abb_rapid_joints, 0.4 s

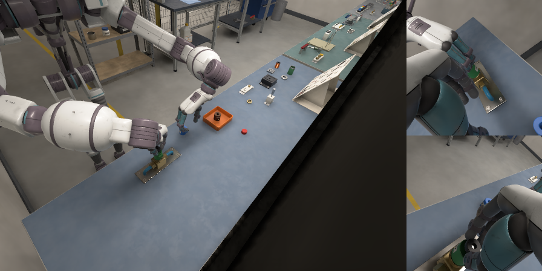R joints 98 16 -88 63 118 -78 -81, 752 65 125, -1 -2 -100, -54 84 -1, 17, tips 21 39 153, 34 77 155, 9 76 155. L joints 72 41 -41 82 92 -90 -61, 747 244 165, 1 0 -100, 0 100 0, 52, tips 21 -22 153, 30 -94 155, 6 -94 155. Torso joints 518. Camera 1213 -183 804, -43 50 -75, 68 73 9
T_ROB_R: MoveAbsJ [97.7,16.2,-87.9,62.5,118.0,-78.5,-80.9], vmax, fine, tool0;
T_ROB_R: g_MoveTo 17.4;
T_ROB_R: Set_thumb [20.9,38.9,152.9];
T_ROB_R: Set_index [34.2,77.5,154.8];
T_ROB_R: Set_middle [9.2,75.9,154.7];
T_ROB_L: MoveAbsJ [71.9,40.9,-40.7,81.6,92.3,-89.7,-60.6], vmax, fine, tool0;
T_ROB_L: g_MoveTo 52.3;
T_ROB_L: Set_thumb [21.3,-21.7,153.1];
T_ROB_L: Set_index [29.7,-94.3,154.7];
T_ROB_L: Set_middle [5.8,-94.4,154.7];
Set_torso [518.0];

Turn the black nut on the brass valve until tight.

T_ROB_R: MoveAbsJ [100.7,26.2,-94.7,81.0,107.0,-50.2,-37.3], vmax, fine, tool0;
T_ROB_R: g_MoveTo 2.7;
T_ROB_R: Set_thumb [22.1,49.8,150.0];
T_ROB_R: Set_index [32.9,71.2,152.9];
T_ROB_R: Set_middle [8.7,70.0,152.3];
T_ROB_L: MoveAbsJ [71.7,40.9,-40.8,81.4,92.3,-89.7,-60.8], vmax, fine, tool0;
T_ROB_L: g_MoveTo 52.0;
T_ROB_L: Set_thumb [21.1,-22.4,153.1];
T_ROB_L: Set_middle [5.6,-94.7,154.8];
Set_torso [519.2];
